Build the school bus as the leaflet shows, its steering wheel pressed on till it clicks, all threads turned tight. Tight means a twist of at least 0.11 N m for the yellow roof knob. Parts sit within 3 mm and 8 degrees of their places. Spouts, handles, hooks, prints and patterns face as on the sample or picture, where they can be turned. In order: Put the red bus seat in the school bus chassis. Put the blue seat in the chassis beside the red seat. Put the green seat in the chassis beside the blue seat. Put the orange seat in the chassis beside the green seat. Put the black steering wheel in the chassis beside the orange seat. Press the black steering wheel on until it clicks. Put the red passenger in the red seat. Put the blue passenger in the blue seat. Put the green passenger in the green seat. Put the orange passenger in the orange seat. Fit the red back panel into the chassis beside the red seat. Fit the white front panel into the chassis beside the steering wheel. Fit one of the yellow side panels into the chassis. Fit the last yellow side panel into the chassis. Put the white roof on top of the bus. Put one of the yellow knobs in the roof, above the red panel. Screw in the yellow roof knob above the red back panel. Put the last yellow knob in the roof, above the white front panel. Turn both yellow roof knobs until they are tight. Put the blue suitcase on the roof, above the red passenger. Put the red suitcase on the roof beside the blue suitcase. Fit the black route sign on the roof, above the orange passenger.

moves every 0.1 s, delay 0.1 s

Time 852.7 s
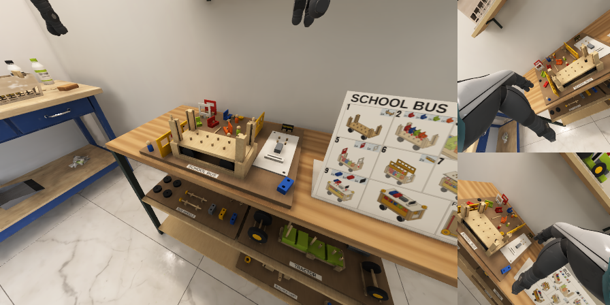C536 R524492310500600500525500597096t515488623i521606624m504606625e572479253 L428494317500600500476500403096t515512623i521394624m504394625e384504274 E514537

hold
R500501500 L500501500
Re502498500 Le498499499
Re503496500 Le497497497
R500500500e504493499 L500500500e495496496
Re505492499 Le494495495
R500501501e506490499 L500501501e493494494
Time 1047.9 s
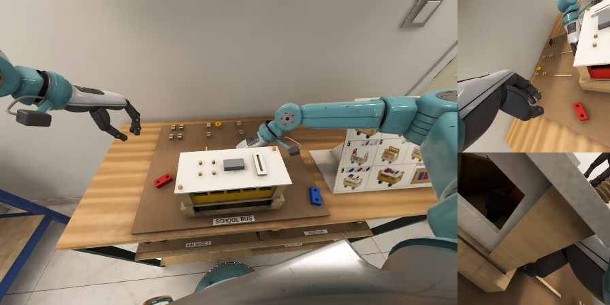C549 R516610330498600500401498489030t515522625i524567626m506568625e603542308 L436565325500600501444501417014t515468625i524438626m506439625e377523249 E484550

Rt500505500i500494500m500495500
Rt500499500i500501500m500495500
Rt500501500i500499500m500499500
Rt501509498i499496499m500498499
Rt501515496i499493498m500496497
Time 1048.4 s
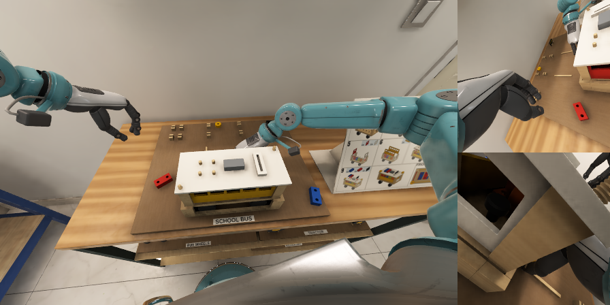C549 R516610330498600500401498489023t515524625i524563625m506563626e603542308 L436565325500600501444501417014t515468625i524438626m506439625e377523249 E484550

R500495500t501510497i499496498m500497498
R500485500t501510497i499495498m500496498
R500474500t501511497i499494498m500494498e503487499
R500465500t501512497i499493498e504483498
R500458500e503483498
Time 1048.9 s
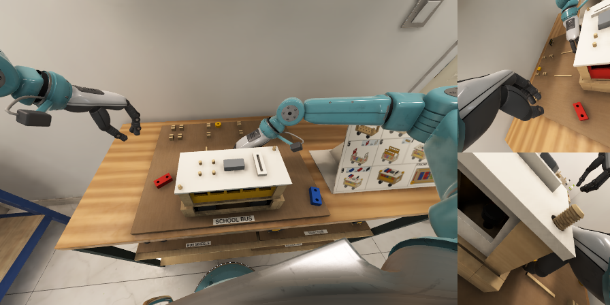C549 R516604330497600500401497489020t515527624i524562625m506563625e604540307 L436565325500600501444501417014t515468625i524438626m506439625e377523249 E484550

R500452500e504482497
R498450497499499500500e500481499
R493449494499496500500
R485454487500492500500
R477463479500487500500
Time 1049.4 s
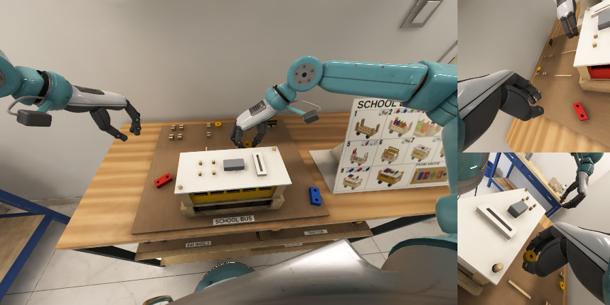C549 R515580329497600499401497487020t515527624i524562625m507563625e605530307 L436565325500600501444501417014t515468625i524438626m506439625e377524249 E484550

R471472473500483500500
R469479470500482500500e469488516
R468485469500482500500e467487515
R467490470499481500500
R468494470499481500500
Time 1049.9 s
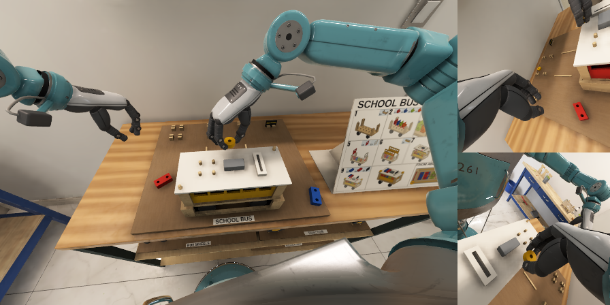C549 R500565315498600499409498459020t515527624i524562625m507563625e591523314 L436565325500600501444501417014t515468625i524438626m506439625e377523249 E484550

R468496470500482500500
R468499470500482500500
R468502470500482500500e456499508
R470505472500483501500e459500505
R474507476500485501500e463504503
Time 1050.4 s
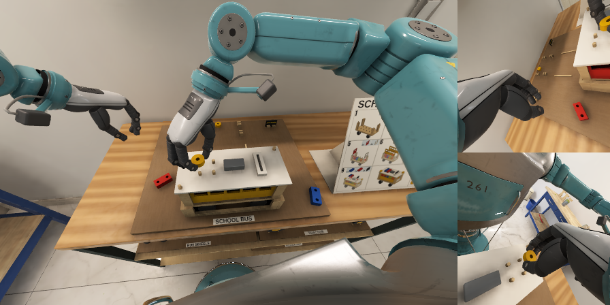C549 R483563299499600498428498430020t515527624i524562625m507563625e569522320 L436565325500600501444501417014t515468625i524438626m506439625e377523249 E484550

R481509481499489500500e471507502
R488511488500493500500e482507501
R494510494500496500500e490503500
Re497502500
hold
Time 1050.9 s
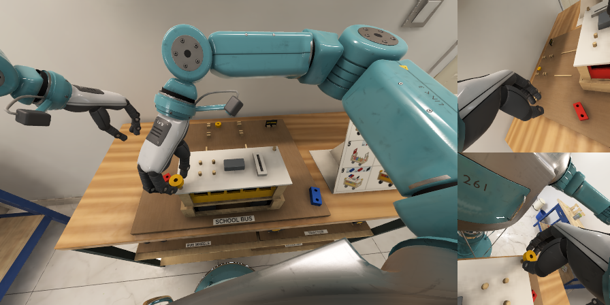C549 R473568290499600498442498418020t515527624i524562625m507563625e555524321 L436565325500600501444501417014t515468625i524438626m506439625e377523249 E484550

hold
hold
hold
R500502501499500501500
R501505502
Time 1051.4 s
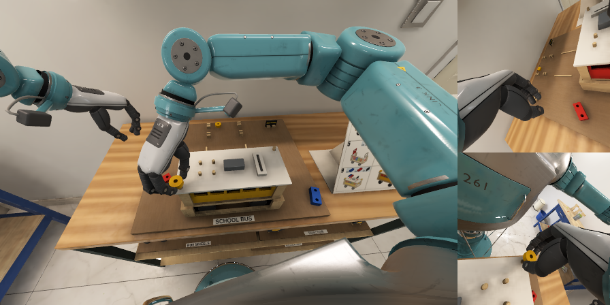C549 R473568291499600498443497418020t515527624i524562625m507563625e555524322 L436565325500600501444501417014t515468625i524438626m506439625e377524249 E484550

R501506502
R501505501
R500505500
R500506500
R500505500
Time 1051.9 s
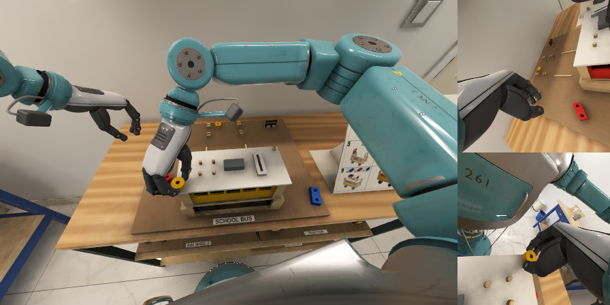C549 R474571291498600497443496418020t515527624i524562625m507563625e556527322 L436565325500600501444501417014t515468625i524438626m506439625e377523249 E484550

hold
R500501501t501513497
hold
Ri498493498m499493498
Rt501515496i498492498m499493497
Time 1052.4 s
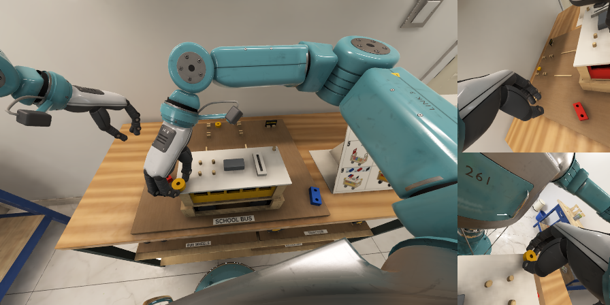C549 R474572291498600497443496418020t515527624i524562625m507563625e556527322 L436565325500600501444501417014t515468625i524438626m506439625e377524249 E484550

Rt502517495i498491497m499492496
Rm500492497
hold
Rt501516496
hold
R500500500500505500500
R500499500501514500500
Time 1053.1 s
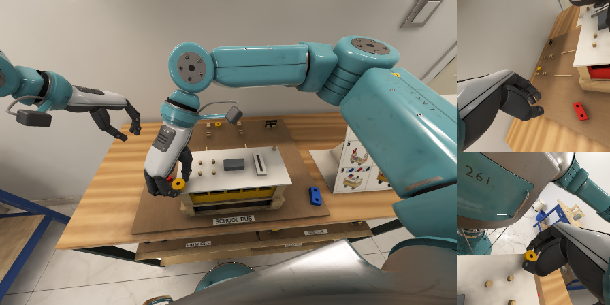C549 R474572291498600497443496418019t515528624i524562625m506563625e556527322 L436565325500600501444501417014t515468625i524438626m506439625e377524249 E484550

R500499501501525500500e517481497
R500499501500535500500
R500499500500539500500
R500499499500537501500e512455486
R500499499500534501500
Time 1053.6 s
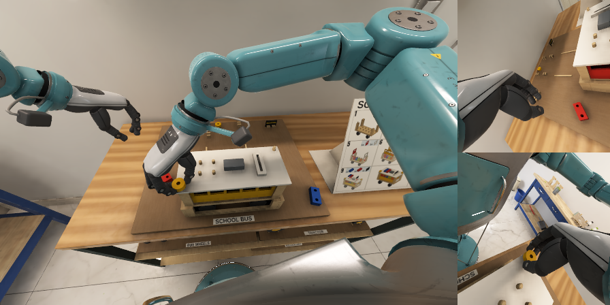C549 R474572291498600499411498454019t515528624i524562625m506563625e565517320 L436565325500600501444501417014t515468625i524438626m506439625e377524249 E484550

R501499499500533500500
R501500499499533499500e493476489
R501500499499533500500e492500500
R500500500500535501500e488512507
R500500500500540500500
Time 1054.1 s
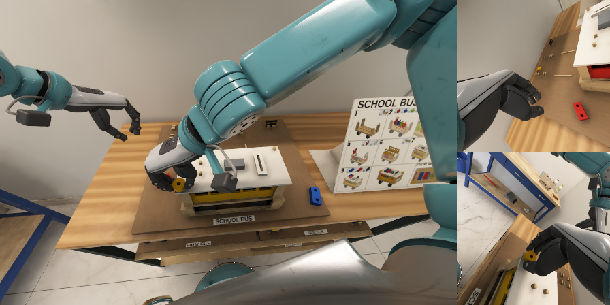C549 R474572291498600500401498513019t514528624i524562625m506563625e564501314 L436565325500600501444501417014t515468625i524438626m506439625e377523249 E484550

R500499500500541500500
R500500500500534500500
R500500500500524500500
R501499500500513500500
hold
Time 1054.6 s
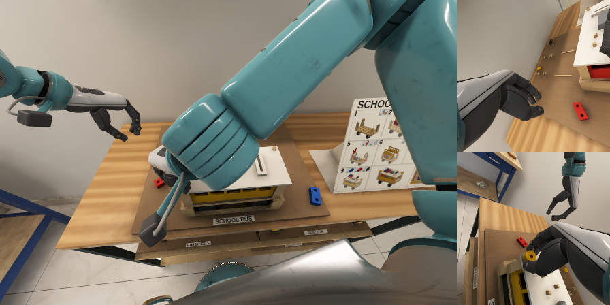C549 R474572291498600502427497568019t514528624i524562625m506563625e550500313 L436566325500600501444501417014t515468625i524438626m506439625e377524249 E484550

hold
Rt502515496i499492498
R500499499t501507499i499496499m500496499 Lt501506499i500495499m500494500
Rt500499500i499500500m500501500 Lt501511499i500489499m500489500
Rt500499500i500501500 Lt500516500i500484500m500484500
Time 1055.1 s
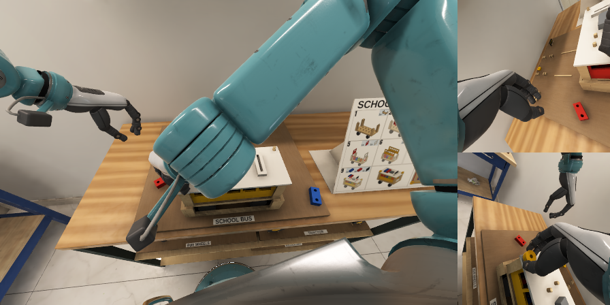C549 R474572291498600502430497571020t515527624i524562625m506564626e549500313 L436566325500600501444501417019t515470624i524436625m506436625e377524249 E484550

Rt500498500i500502500m500501500 Lt500514500i500486500m500486500
R500499500t500498500i500502500m500502500
R500499500t500496500i500503500m500504500
R500497500t500491500i500510500m500511499
R501493502t501488500i500515500m500514500
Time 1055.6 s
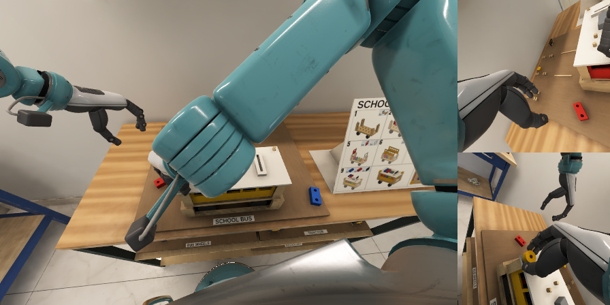C549 R474571291498600502430497571028t514524624i524566626m506568626e549500313 L436566325500600501444501417051t515486624i524420625m506420625e377524249 E484550

R501488506t501491500
R503490519m500505500
R505494533e526504504
R507499545e531509506
R508500551e531512506
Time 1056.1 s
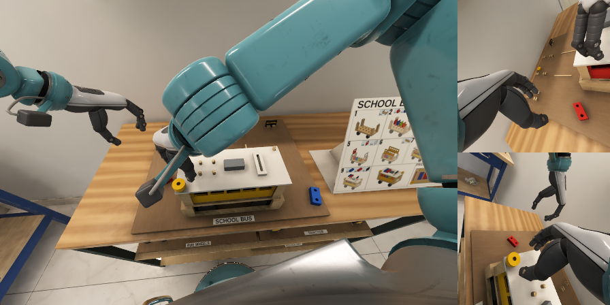C549 R475567301498600502430497571052t515513624i524580626m506580625e556499313 L436565325500600501444501417051t515486624i524420625m506419625e377523249 E484550

R509502553500499500500e528514505
R508503553 L501499499
R508504553 L504495497500501500500
R508506553 L508491493500504500500
R509507553e510512503 L516491486500508500500
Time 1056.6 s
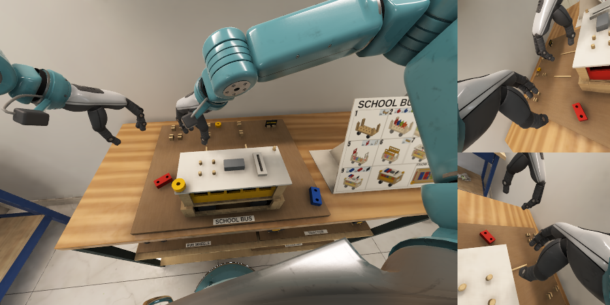C549 R480568329498600501429498570052t515513624i524580626m506580625e570507316 L437564324500600501443501418051t515486624i524420625m506419625e377523249 E484550

R509509553 L524493479500511500500
R508511553501499500500 L531495473500514500500e501493500
R508513552 L535496469500516499500
R508515551 L537498467500517499500
R507517550 L538499467500517499500
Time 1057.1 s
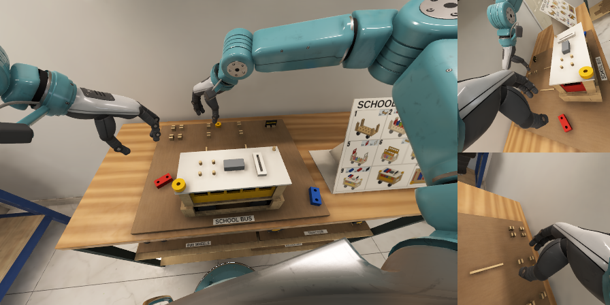C549 R485575357498600501428498570052t515513624i524580626m506580625e573515318 L452561311501600502425502434051t515486624i524420625m506419625e378521249 E484550

R507521549 L536500469499517499500
R507525547 L533501471499516499500
R507529542e482524506 L528502475500513499500e507496511
R506532536e482525504 L523503479500511499500
R503533526e483525503 L517504484500508500500
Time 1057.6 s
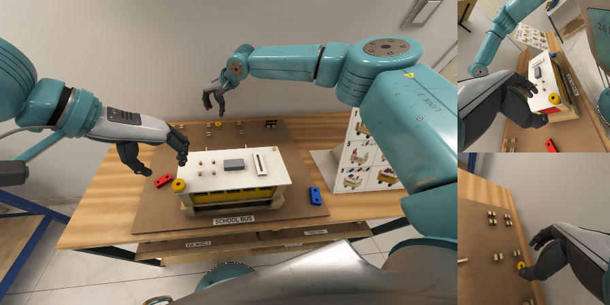C549 R489587382498600501428498569052t515513624i524580626m506580625e566527322 L469561295502600501410502457051t515486624i524420625m506419625e381520254 E484550

R502532517e487522501 L512505489500506500500
R501526510 L507503495
R500519505
R500511501
R500504500500499500500
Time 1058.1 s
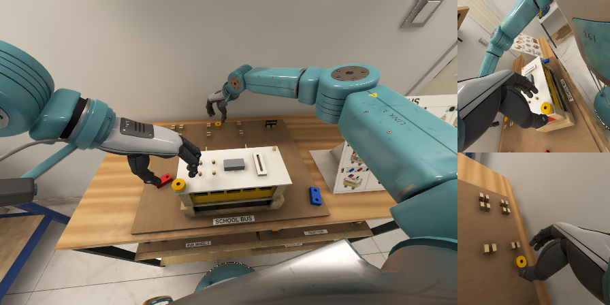C549 R490601388498600502428497570052t515513624i524580626m506580625e559538322 L474563291502600501407502463051t515486624i524420625m506419625e383519257 E484550

hold
hold
hold
R501507499t500506500i500495500m500495500 L500508500t500494500i500505500m500505500
R501515499 L500515500
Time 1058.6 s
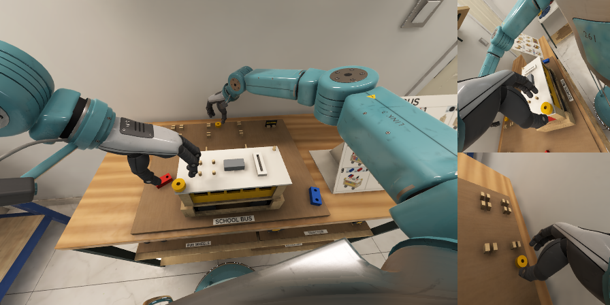C549 R490602388498600502428497569052t515513624i524580626m506580625e559539322 L474563292502600501407502463051t515486624i524420625m506419625e383519257 E484550

R501518500i500495500m500495500 L500517499i500505500m500505500
R500515500t500504500i500494500m500495500 L499515500500500499500t500496500i500505500m500505500
R500511500t500504500i500494500m500495500 L500512500t500497500i500505500m500505500
R500508500i500494500m500495500 L500509500t500497500i500505500m500505500
Rt500504500i500494500m500495500 L500505500t500497500i500504500m500505500
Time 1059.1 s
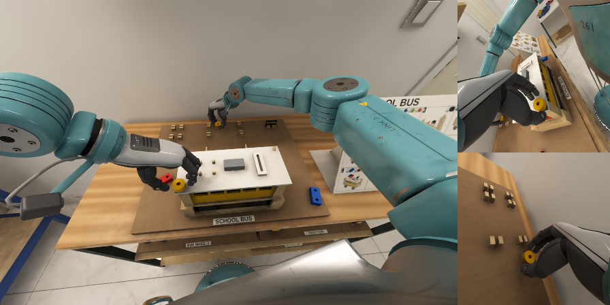C549 R490609388498600502428497569035t515521624i524571626m506572625e558543322 L474571292503600501407503463035t515479624i524429625m506428625e382524257 E484550

Rt500504500i500494500m500495500 Lt500497500i500504500m500504500
R500500500t500504500i500494500m500495500 Lt500497500i500504500m500505500
Rt500504500i500494500m500495500 Lt500496500i500504500m500505500
Rt500505500i500494500m500495500 Li500504500m500505500
Rt499500500m500494500 Lt500496500i499505500m500505500
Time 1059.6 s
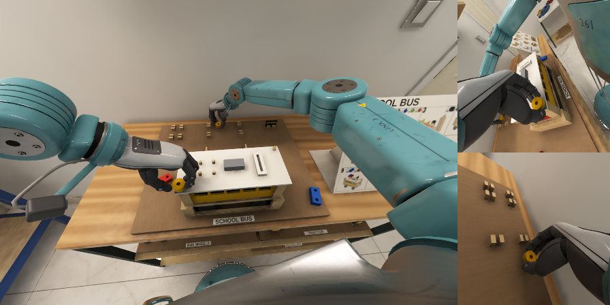C549 R490610388498600502428497569023t516525625i524562626m506564626e558544322 L474572292503600501407503463025t516474624i524434625m506435625e382524257 E484550

Rt500504499i499497499m500498499 Lt500496500i499499500m500499500
Rt501512497i499495498m500496498 Lt500498499i499502499m500502499
Rt502520494i498493497m500494496 Lt500492498i499505499m500505498
Rt502520495i498491497m500493497 Lt501486496i499510498m500509497
Rt502520495i498490497m499491497 Lt501483495i499510497m500510496
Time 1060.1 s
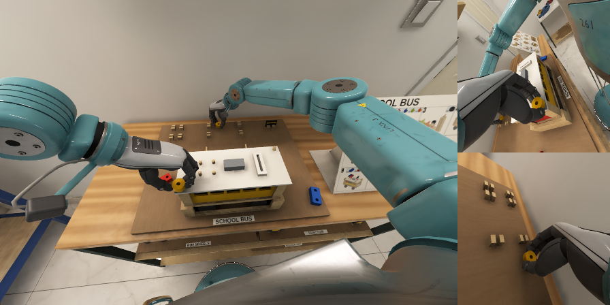C549 R490610388498600502428497569020t516527624i524561626m507563625e558544322 L474572292503600501407503463021t515472624i524435626m506436625e382524257 E484550

R500495500t501519495 Li499510497
R500486500i498489496m499491496 Lt501483495
R501475498501498500500m500491496
R503466494500493500500e513480501
R507460489500486500500
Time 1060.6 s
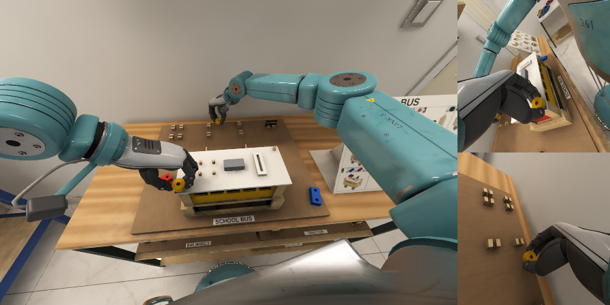C549 R490603387498600502426497567019t515527624i524561626m506562625e560541322 L474572292503600501407503463019t515472624i525437625m507437625e382524257 E484550

R511459483500478500500
R514462479500473500500
R514469478499470500500
R514475477499469500500
R515480477499469500500
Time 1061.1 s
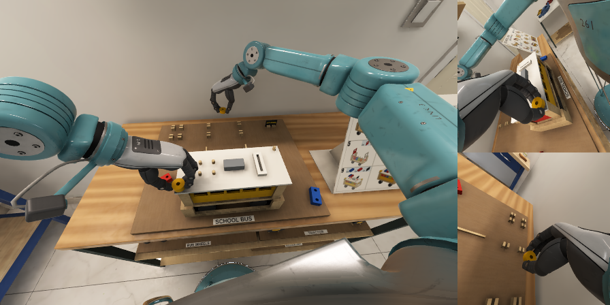C549 R496584378497600501404497529019t515527624i524561626m506562625e570535322 L474571292503600501407503463019t515471624i525437625m507437625e382524257 E484550

R515483477500469500500e504496499
R515486477500469500500
R514487476499469499500
R514490476499469499500
R514491477499470499500
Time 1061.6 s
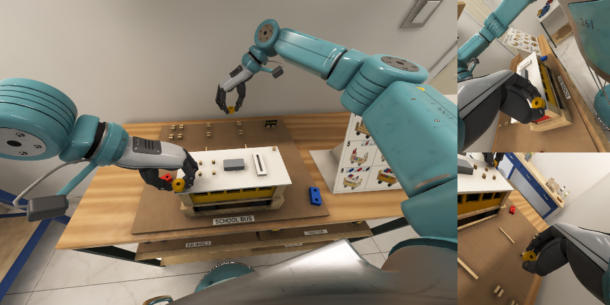C549 R504575365497600500404497474019t515527624i524561626m506562625e573534321 L474572292503600501407503463019t515471624i525437625m507437625e382524257 E484550

R515492477499470500500
R514492477500469500500
R514493477500469499500e494494501
R514494476499470499500e496494501 Lt502483495
R514495477499470499500e497496500
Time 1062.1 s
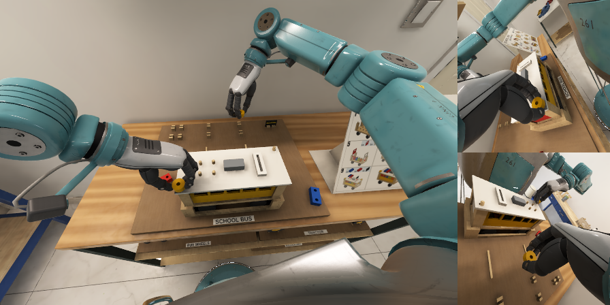C549 R512571353498600499432497426019t515527624i524561626m506562625e571533321 L474572292503600501407503463019t515471624i525437625m507437625e382524257 E484550

R514496477500470499500
R514495477500469499500
R515496477499469499500e501494499
R514497477499470500500e504485498
R514497477500470500500e507479496
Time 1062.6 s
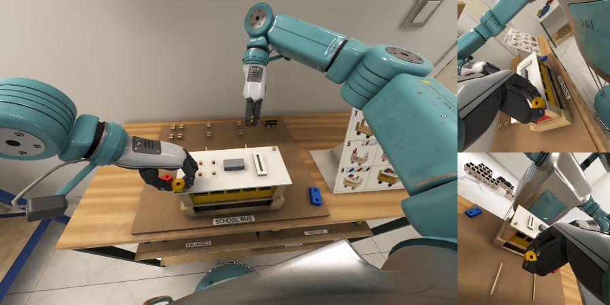C549 R520568341499600497482497402019t515527624i524561626m506562625e571530321 L474572292503600501407503463019t516471624i525437625m507437625e382524257 E484550

R514497477500470499500e506477495
R514498477500470499500e504475495
R514499477499470500500e504473494
R514499477499470500500e504473492
R514500477500470500500e504476492
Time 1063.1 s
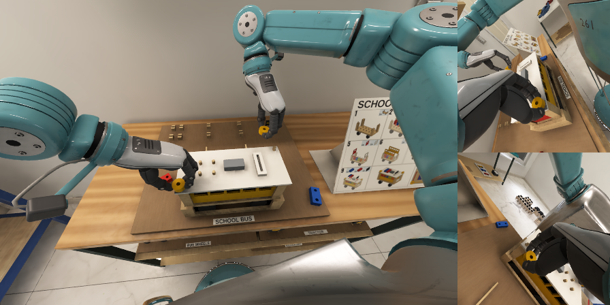C549 R527567328501600497537497407019t515527624i524561626m506562625e574518319 L474572292503600501407503463019t516471624i525437625m507437625e382524257 E484550

R513501479500473500500e504479492
R511503483500478499500e503486494
R507502488500485500500e503494497
R503502494499493500500e501498499
hold
